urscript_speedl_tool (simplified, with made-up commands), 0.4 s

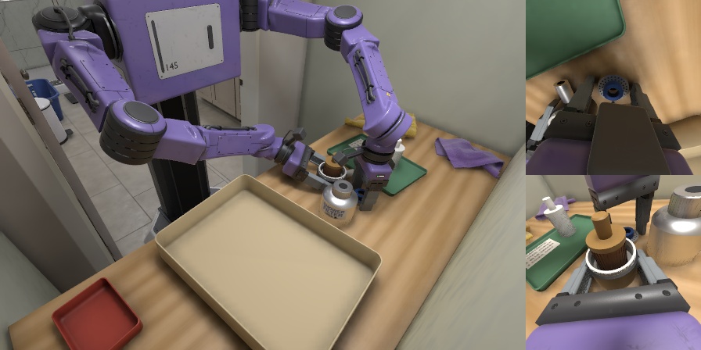R 189 489 558, 89 36 -28, -30 0 -95, 77. L 261 499 500, 0 100 0, 5 0 -100, 67. Camera 511, 1 66 75, 100 -2 0

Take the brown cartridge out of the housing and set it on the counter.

right: speedl(in_tool([0.000, 0.000, 0.000, 0.00, 0.00, 0.00]), a=5)
right: rq_move(71)
left: speedl(in_tool([0.002, -0.025, -0.076, 0.00, 0.00, 0.00]), a=5)
left: rq_move(72)
